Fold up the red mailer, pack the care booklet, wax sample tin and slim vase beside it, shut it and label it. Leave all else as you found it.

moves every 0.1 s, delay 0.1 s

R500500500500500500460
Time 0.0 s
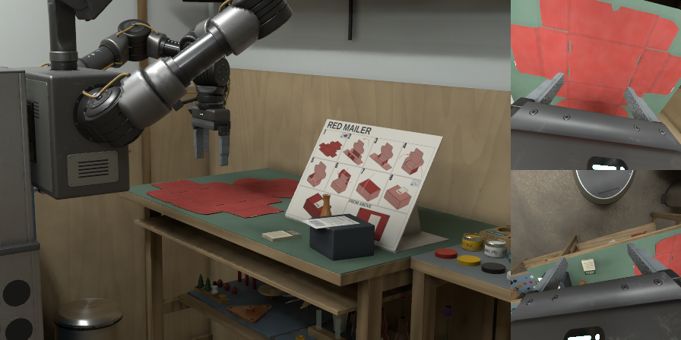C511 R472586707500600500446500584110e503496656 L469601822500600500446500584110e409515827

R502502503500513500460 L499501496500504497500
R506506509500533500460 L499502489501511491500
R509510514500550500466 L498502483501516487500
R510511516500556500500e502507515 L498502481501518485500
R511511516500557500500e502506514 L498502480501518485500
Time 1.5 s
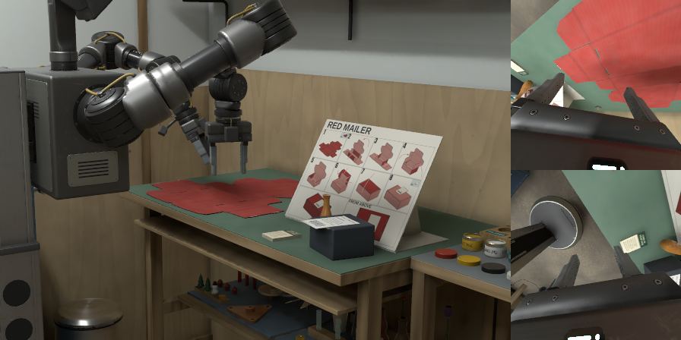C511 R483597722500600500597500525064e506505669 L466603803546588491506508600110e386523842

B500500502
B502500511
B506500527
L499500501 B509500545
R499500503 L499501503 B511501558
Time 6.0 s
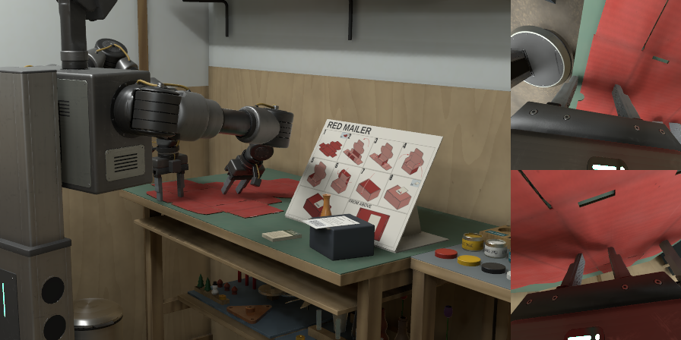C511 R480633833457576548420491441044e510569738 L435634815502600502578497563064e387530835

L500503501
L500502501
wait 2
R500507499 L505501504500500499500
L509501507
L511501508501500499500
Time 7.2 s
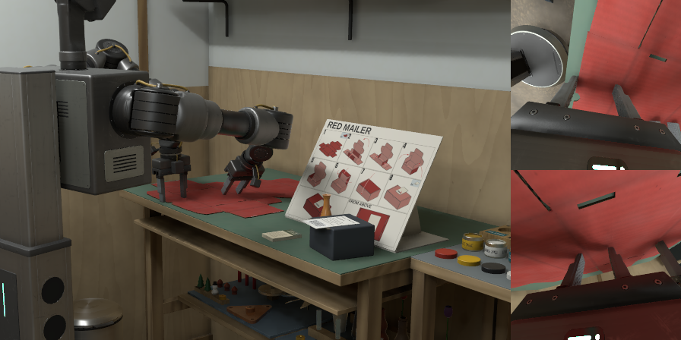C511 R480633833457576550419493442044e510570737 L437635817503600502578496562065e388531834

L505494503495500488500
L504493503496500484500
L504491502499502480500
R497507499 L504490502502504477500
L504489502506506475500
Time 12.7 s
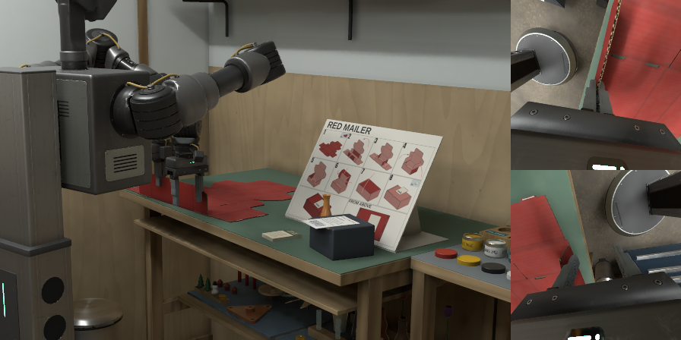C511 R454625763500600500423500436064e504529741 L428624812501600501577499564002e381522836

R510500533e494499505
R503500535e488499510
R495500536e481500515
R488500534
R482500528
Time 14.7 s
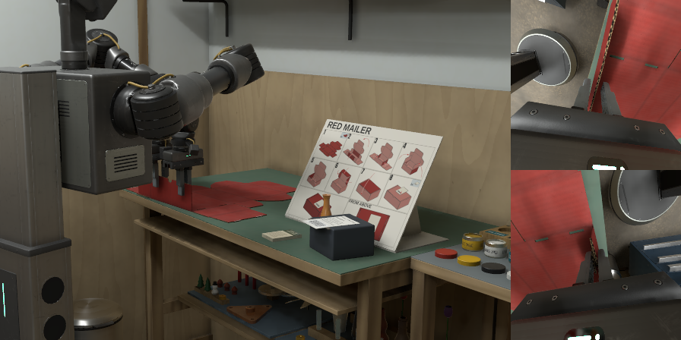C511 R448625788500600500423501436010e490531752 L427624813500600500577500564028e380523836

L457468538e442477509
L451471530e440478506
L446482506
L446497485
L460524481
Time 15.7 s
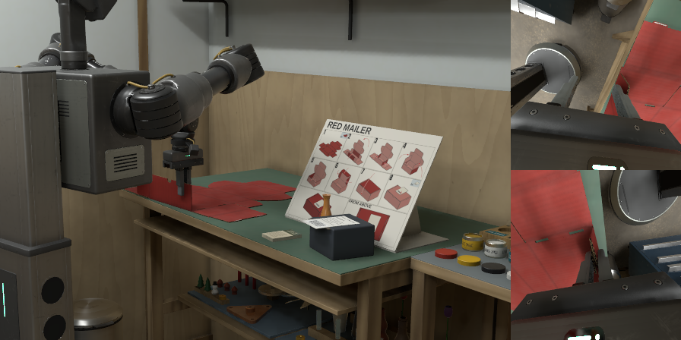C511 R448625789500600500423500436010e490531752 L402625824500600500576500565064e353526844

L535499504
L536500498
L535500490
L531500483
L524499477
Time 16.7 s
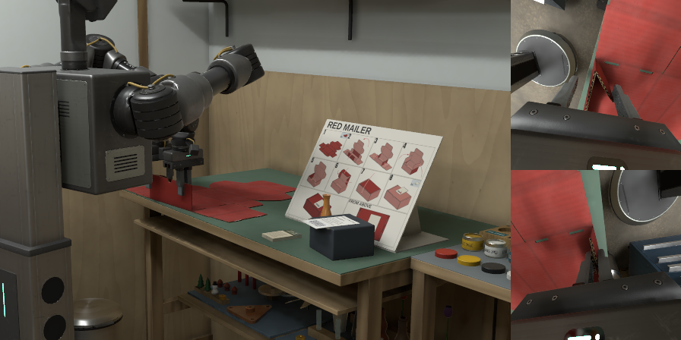C511 R448625788500600500423501436010e490531752 L427625815500600500576500565064e378526838

L499500499500500500460
L499500500499500500460
L500500500499500500473
L500500500
hold
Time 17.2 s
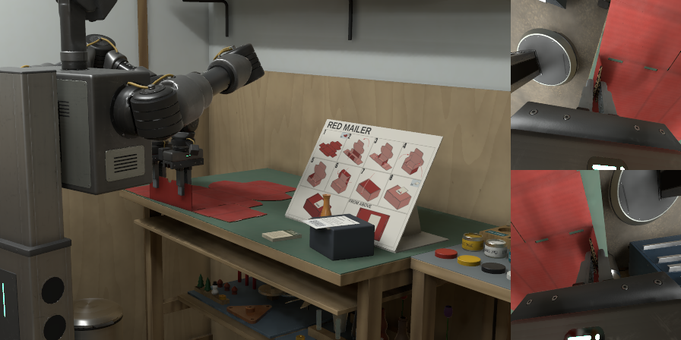C511 R448625788500600500423500436010e490531752 L426625813500600500576500565010e379526838

R500500499500499500514 L500500500500501500514
hold
hold
hold
R501500499500500500540 L500500501500500500540
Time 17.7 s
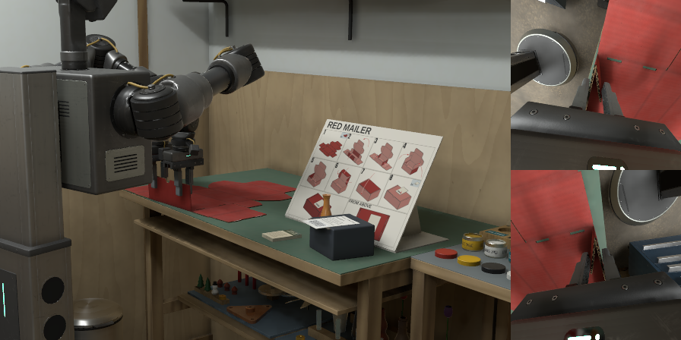C511 R448625788500600500423500436024e490531752 L426625814500600500577500564024e379526838

R507500497 L499500508
R514500494 L496500515
R521500488 L491500522
R523500481e523495484 L485499526
R524498474 L479498528500500500497
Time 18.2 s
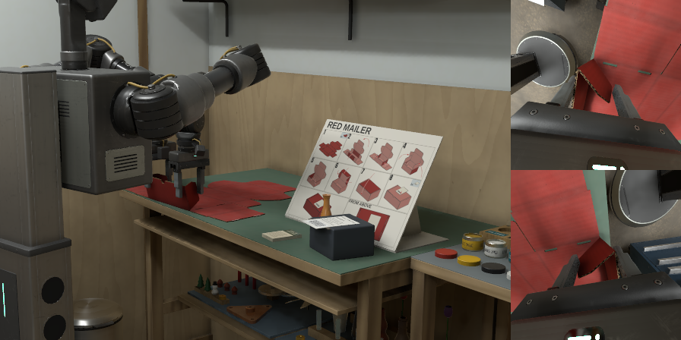C511 R453625785500600500423500436064e494531749 L424625819500600500577500564064e375527839

R522492472500500500486 L476492526500500500486
R516470479 L481470519
R513451490500496500500 L493450514501504500500e480465493
R522457506499478500500 L511456520501522500500e499468489
R535479519499458500500 L526479530500542500500e518483489
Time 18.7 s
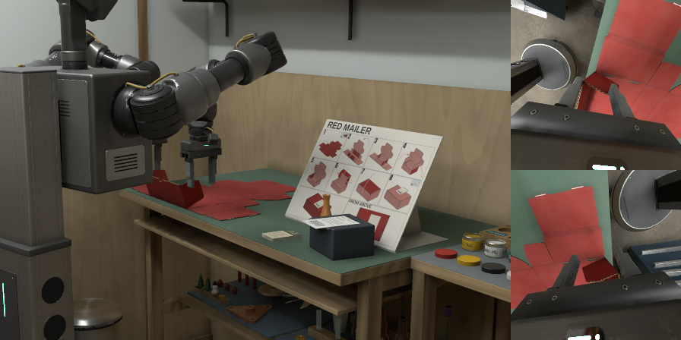C511 R462613776500600501426501433064e504522739 L417613830500600500579500561050e362521841

R546500530499445500500e501493495 L537501540500555501500e533498491
R550512534500441500500e500499499 L541512546500560500500e539505490
R549524531502441500500e502508502 L537525545500559498500e539515493
R546536526504442501500e505519504 L532537542499558497500e536528496
R544545522505444501500e506526506 L528546541499556496500e533545501
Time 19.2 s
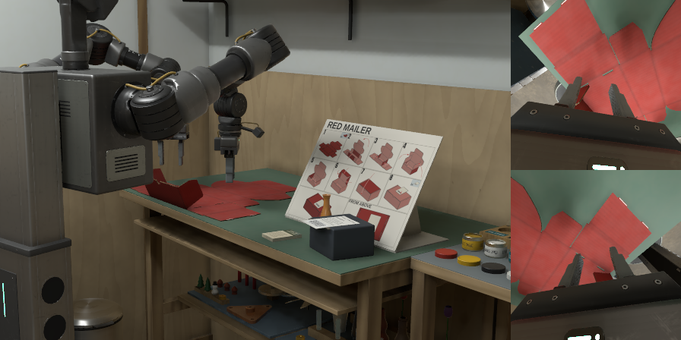C511 R483616789499600500506500400050e505519737 L434616849501600498597499477050e376518836

R543551521505445501500e506532508 L526551540499555495500e533555500
R531544516504459500500e507534506 L519545530499541496500e524551500
R515532509503478500500e507531503 L510534515e515537500
R502516502e506520500 L502517502e503521502
R498506499 L499506498
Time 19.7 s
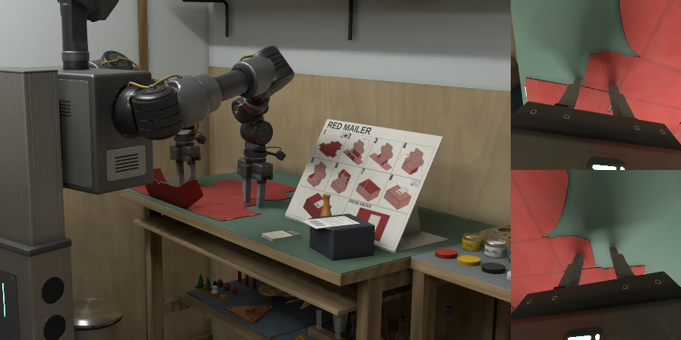C511 R498635797496600504564506424050e508533740 L443635862503600495564494424050e389539836

hold
L500502500500500500500
hold
R497502502500501500500 L502501501500501500500
R489502511500504500500 L506501505500504500500
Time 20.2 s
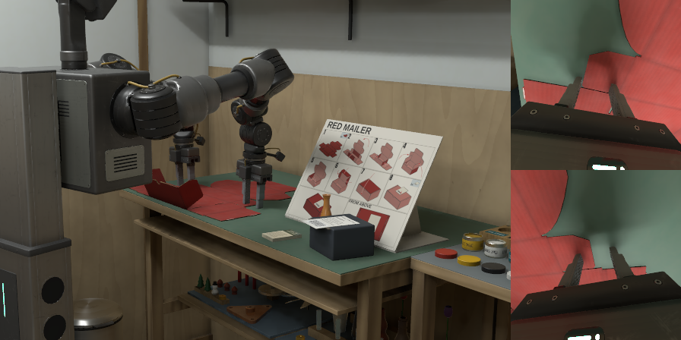C511 R498635797496600505565506424050e508534739 L442635862504600496564494424050e389541836

R482502518500505501500 L510501507500505500500e515510492
R481502519500504501500 L510501503
R487502513 L507502498
R493501507 L504502496
R496501504 L504500496499501499500
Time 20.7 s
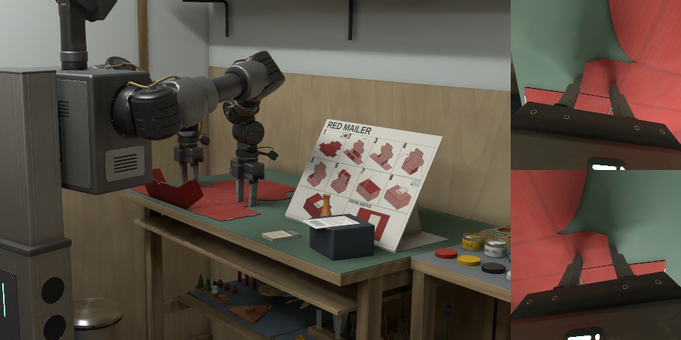C511 R493635802497600504561505421050e503536745 L445635863503600496561495421051e394544834

R497498503502500502500 L503497496
R497494504504500503500 L503493497496501497500
R496488504507500505500 L504488496494500495500
R495484505510500507500 L504484495490500492500
R494481506513500510500 L505480493487500490500
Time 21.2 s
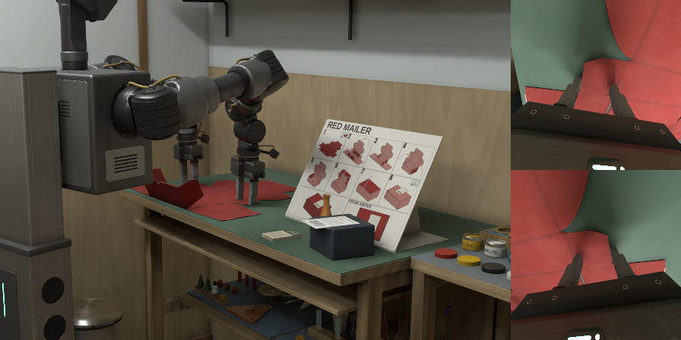C511 R492633803494599508560510421052e505535743 L446633863506599492561490421052e392543835

R493479508515500512500 L507479491485500489500
R490477510516499513500 L509478489484500488500
R488477513516499513500 L511479486484501488500
R485478517516499512500 L513480483484501488500
R483481521514500512500 L516483480485501489500
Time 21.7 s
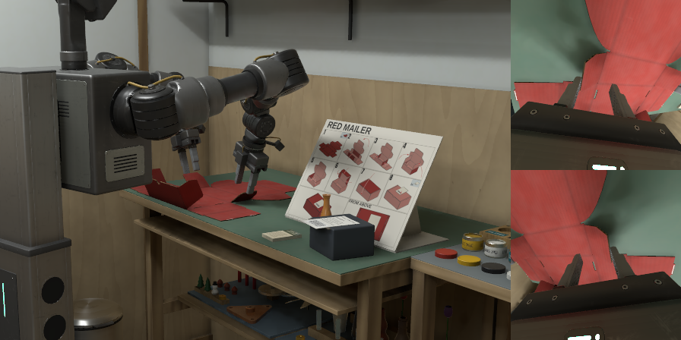C511 R490622805478593530557537426051e518534729 L448622860522593471557463426052e386541838

R480486525512500510500 L519488476487500490500
R478494527510500509500 L520495474489500492500
R477504528508500507500 L521505474491500494500
R479515525505500506500e492518515 L519514476493500496500
R482524522 L517523479
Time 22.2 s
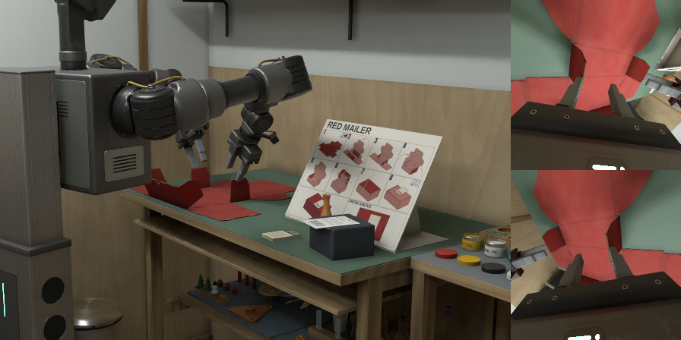C511 R483614815468584544551554434048e520537727 L455615851533584457551446433049e383541839

R485526520 L515525483
R488519516501500501500 L512519486
R490517510 L509517486500500499500
R492517507 L507517489
R496513505498500498500 L505513494503500502500
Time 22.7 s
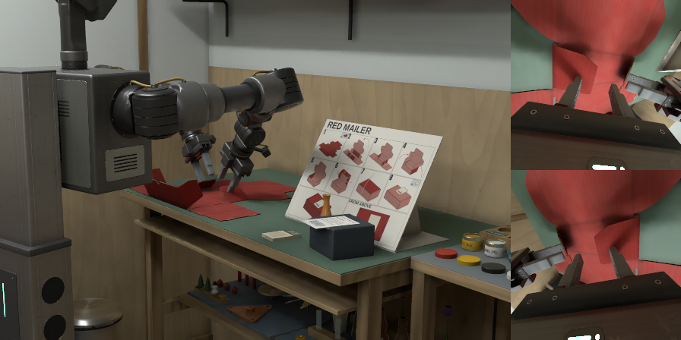C511 R476625823465582545550557435050e515545734 L462625842534582455550443435051e385549839

R503499496489500492500 L497498505511500508500
R512486486480500486480 L488485515518500515482
R521488479474499485500 L480484522521501521500
R525502476470498487500 L476494523520502525500
R528511476468498489500 L476501525519502528500
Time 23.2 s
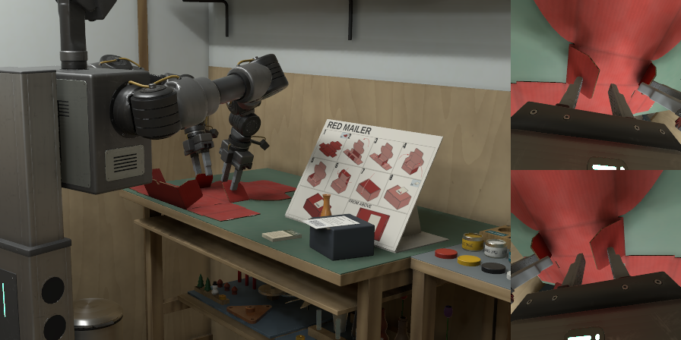C511 R480625819479595522558531424035e505537743 L457624847516595474558469425041e391542835

R525510481472498490471 L480501523516502525500
R515504489483499493500 L488499515510501516500
hold
hold
R499499498501500497500 L498500498
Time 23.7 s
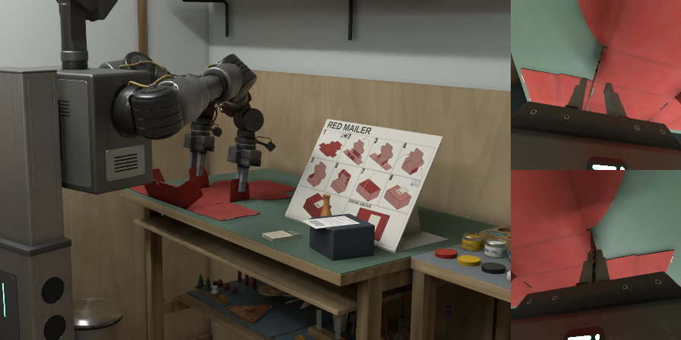C511 R488628813489599492561500421002e484539757 L451624854489599491561499421032e409540821

R498497497507500489500 L497503497500500501500
R495493496515500480500 L494504495
R492489493521499474500e521465481 L491504493500500501500
R489490492523499472500e504471490 L491504493
R488492491523499471500e489482501 L491505494499500501500
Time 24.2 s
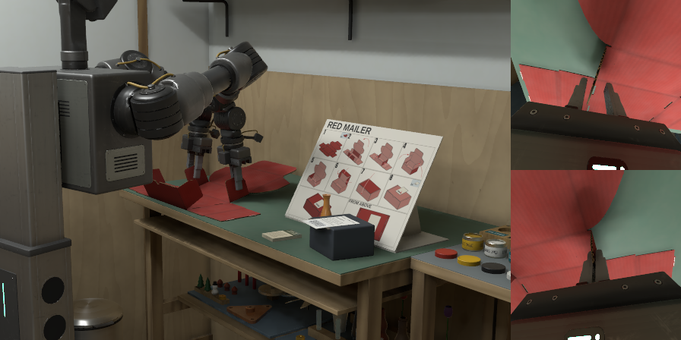C511 R486625810515598511560500420002e491530751 L448625852488599491561500421032e407539823

R488494492522500471500e479499511 L491505494
R489496492521500471500e467508519 L491505494499500501500
R490498494518499475500e459511522 L493504494499500501468
R493499496511499485500 L496502496
hold
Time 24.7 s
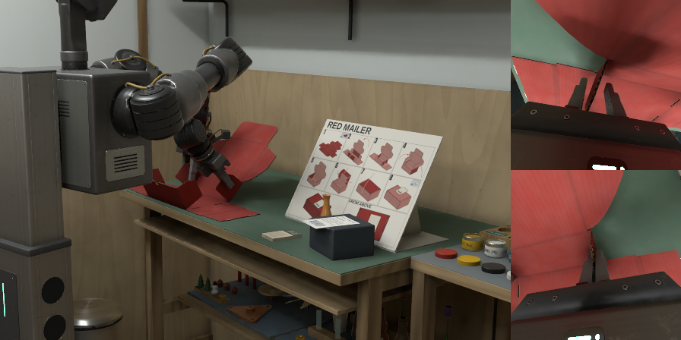C511 R481623807551577539560500420002e481528755 L445627849487599490561500421032e402538827

R501501500501500498500
hold
hold
hold
hold
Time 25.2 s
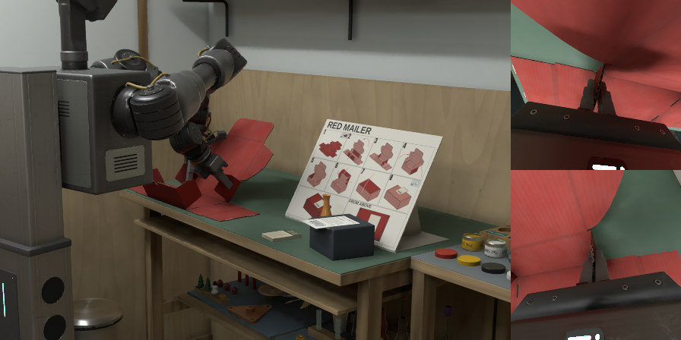C511 R480623807555572542561500421002e478528757 L444627849486599489561500421003e402538827

R501501500500500499528
hold
hold
hold
hold
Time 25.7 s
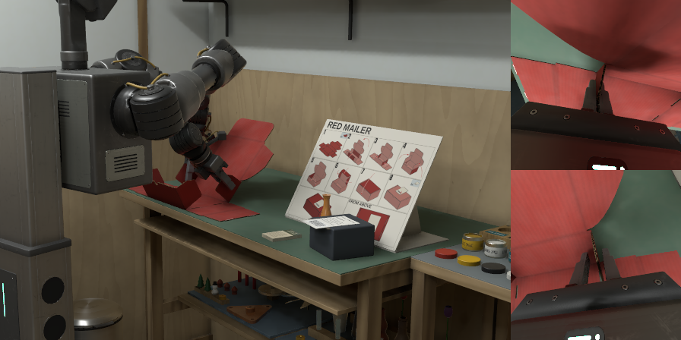C511 R480623807555572542561500421030e477529757 L444627849486598489561500421002e402538827

hold
R496501496498500503506 L499502499502500497500
R483507487492500511500 L496503499507500491500
R471510479487500516500 L495503498513500483500e439495538
R467508477490500513500 L494504497516501478500
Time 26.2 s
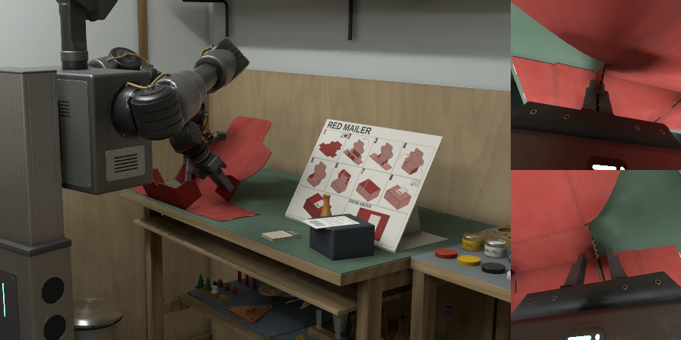C511 R477624804549579538561500421036e479528756 L444627848492600495561501421002e398537830

R474504482495500506500 L494505496517501477500e435508531
R487506491 L495505496516500478500
R501508500 L496505496514500480500
R510509506 L497504497512500483500
R514509509 L498505497511500484500
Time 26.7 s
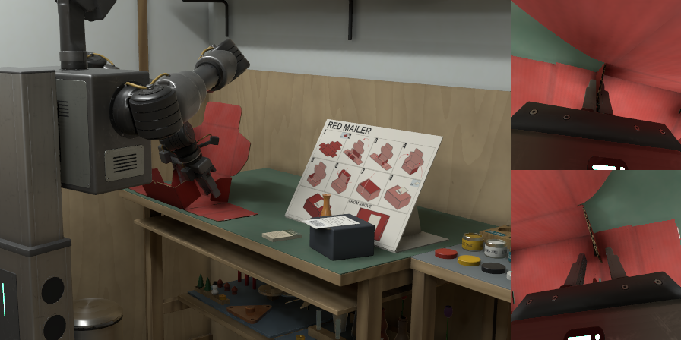C511 R469627799542585532561500421036e480529756 L441629847526594521561501420002e370539844

R514510510 L498505498510500487500
R513509510 L498506498508500489500
R508507506 L498505499504500494500
hold
hold
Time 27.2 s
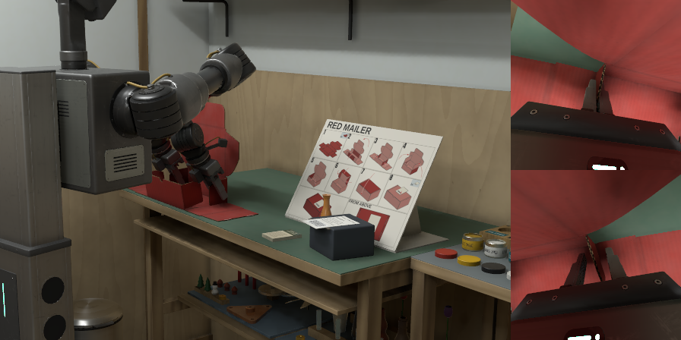C511 R474630802541586532561500421036e484531755 L440630846539587531561500421002e361544846

R503503502
hold
R495488496
R484467487501500499494e488470497
R479450480501500500500e483448490
R482446474501500502500e490441482
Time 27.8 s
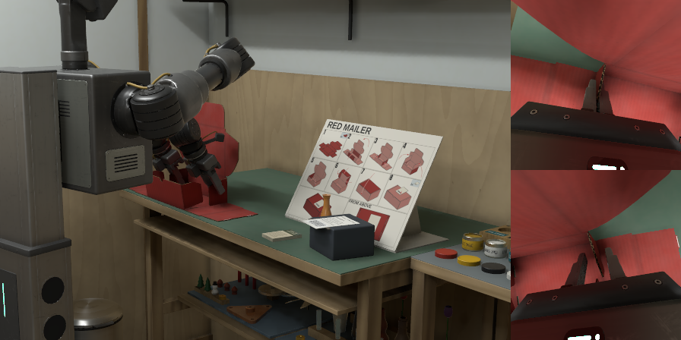C511 R471622799541585532561501421030e483527755 L440630846540586531561500421002e361544846

R502460468502500508500e523455468
R526476462503499514500
R543491457504499518500e593500434 L501505500500500497500
R548498455506499519500e598514420 L502505500499501495500
R545503454509499518500e591526410 L501504501497500493500
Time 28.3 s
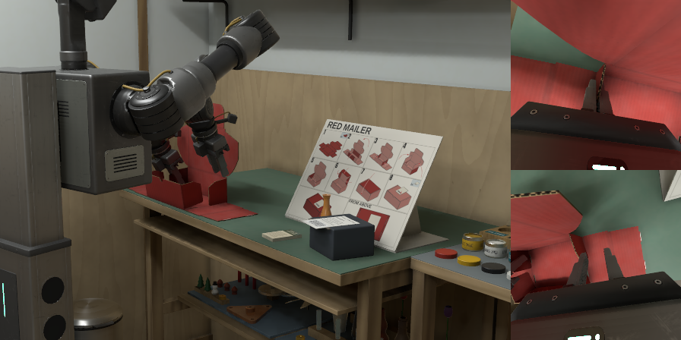C511 R478608782525589537560516422030e499510737 L440630846540586530561499421002e361544846

R541508453512499515500e580536401 L501504502496500493500
R537512454515500513500e569549391 L500504502496500493500
R536517454516500513500e554562380 L501504502496500493500
R527529465515500512500 L501504502496499493500
R515545481513500510500 L501504502496499493500
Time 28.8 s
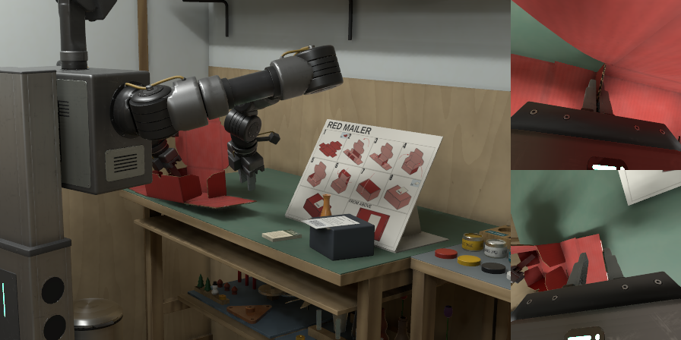C511 R496613761504582556554546430030e535529690 L440630846546586523560489421002e354546847

R496541507509500507500 L501504502497499493500
R477519534505500503530
R468493545502500501500e494490565 L501504501503499497500
R473479536 L501505501507500501500
R479474527 L506505494509502502500
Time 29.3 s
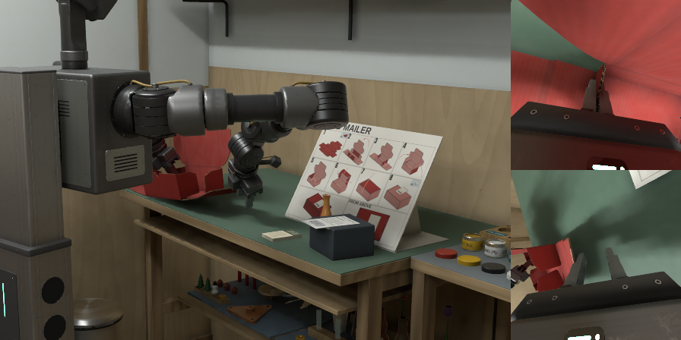C511 R491623768498576565550558435043e539549682 L439630847546586522561487422002e351547848

R484476521 L505504495510501503500
R483478524499500499500 L505504496509501502500
R480481530497500498500
R476486533496500496500
R474492534494500495500e466470560
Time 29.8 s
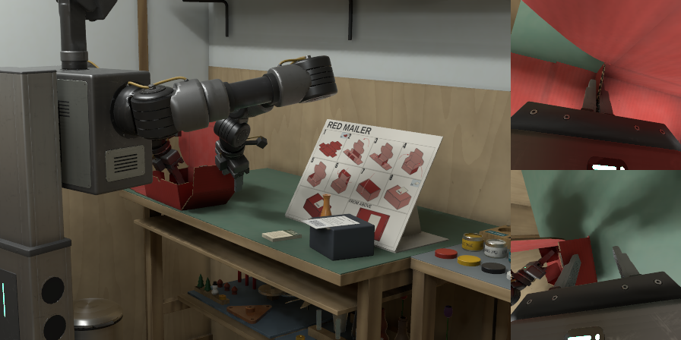C511 R482612779498577564551556434060e533536702 L440630846540586532561500421002e361544846

R475497533493500495500e460473559
R476500532492500494500
R478504529490500493500
R479507527488500491500
R482511524486500489500
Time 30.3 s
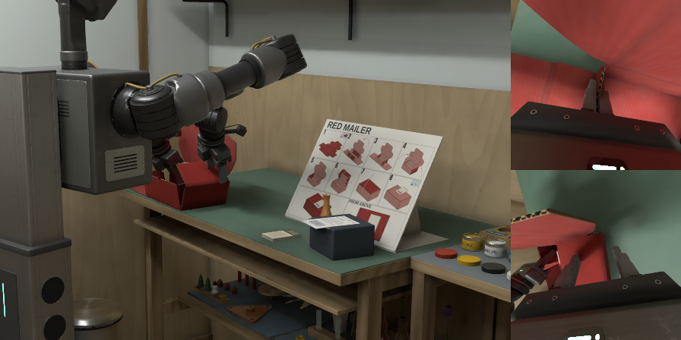C511 R471611794506584554555543428060e516524727 L440630846541586531561500421002e361544846

R484516521484500488500
R488521515484500488500
R492525509485500489495
R495526502484500492500
R495527497481499497488
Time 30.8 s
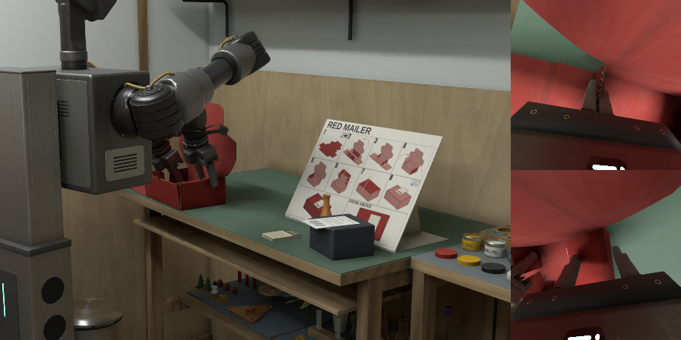C511 R465618801520591535560517422060e493523747 L440630846541586531561500421002e361544846

R496527495483499500500
R499528495490499501487
R502524496e498514505
R501520498500500501490
R503516497500500501477
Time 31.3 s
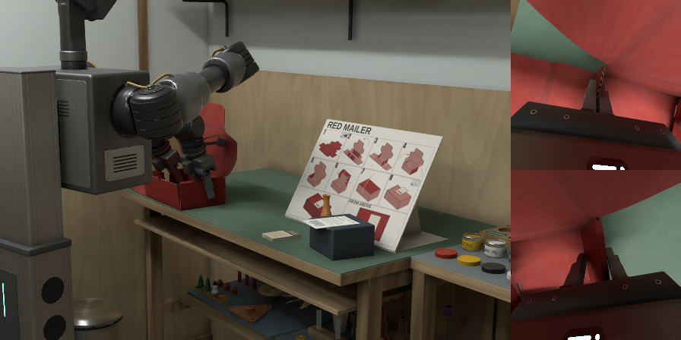C511 R464629799523596517561499420034e486530754 L440630846541586531561500421002e361544847

R503512497499500501490
R503510498500499502490
R504509497499499501490
R505508496499499501490
R505505496499499500479
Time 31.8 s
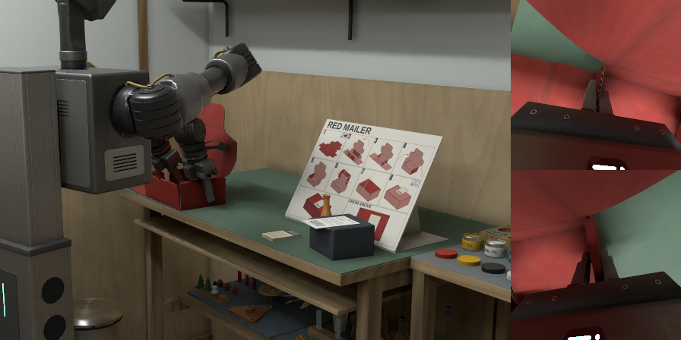C511 R465631797523596517560500420016e488531753 L440630846541586531561500421002e361544846

hold
hold
hold
R503504500
R504504500501499499500
